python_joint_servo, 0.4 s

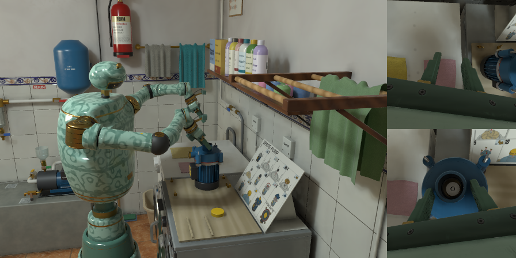R joints 86 -10 -80 82 76 -92 -99, 482 200 236, 49 36 -79, 60 -80 0, 64. L joints 49 96 -31 125 106 -87 -112, 424 446 304, 52 8 -85, 16 -99 0, 37. Torso joints 374. Base. Camera 767 -1378 797, -21 94 -28, 98 21 0
right.servo_j([1.495, -0.171, -1.399, 1.432, 1.332, -1.612, -1.721])
right.gripper.move(0.064)
left.servo_j([0.853, 1.683, -0.537, 2.174, 1.851, -1.524, -1.962])
left.gripper.move(0.037)
torso.move(0.374)
base.move(0.000, 0.000, 0.000)

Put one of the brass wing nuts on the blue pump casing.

right.servo_j([1.571, -0.062, -1.347, 1.578, 1.436, -1.713, -1.636])
left.servo_j([1.272, 1.340, -0.833, 2.199, 2.241, -2.437, -0.726])
